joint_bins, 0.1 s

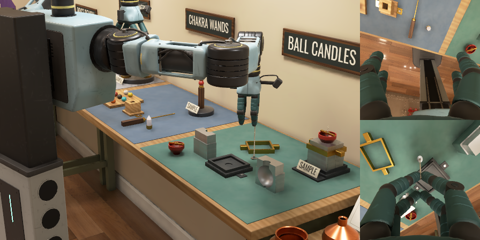R joints 98 85 -100 117 -91 88 2, 400 -369 141, 1 0 -100, -86 -51 0, 0, tips 18 -6 131, 19 8 132, -19 7 131, -19 -6 130. L joints 112 40 -86 113 -68 100 -15, 385 109 295, 0 0 -100, 0 -100 0, 112, tips 19 66 131, 19 -66 131, -19 -66 131, -19 66 131. Torso joints 704. Camera -776 -1222 643, 68 65 -33, 69 -73 -1

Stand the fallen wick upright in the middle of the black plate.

129 133 130 140 128 130 126 0 128 128 128 128 128 128 128 128 128 128 128 128 128 128 128 128 128 128 128 255 128 128 128 128 128 128 128 128 128 128 128 128 128
